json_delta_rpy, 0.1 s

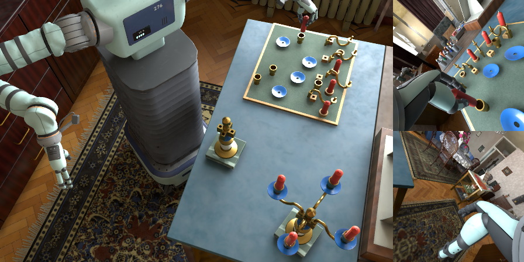R 358 -470 241, 1 0 -100, 90 -43 1, 81, tips 12 -8 104, 17 86 105, 4 87 105. L 264 584 129, 1 1 -100, -87 -50 -1, 12, tips 12 -25 104, 20 -49 106, 4 -51 105. Base. Camera 986 -366 1258, -44 24 -87, 57 82 -6

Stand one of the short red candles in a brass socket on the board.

{"left": {"position": {"x": -0.2, "y": -0.3, "z": -0.4}, "grip": 0.00}}
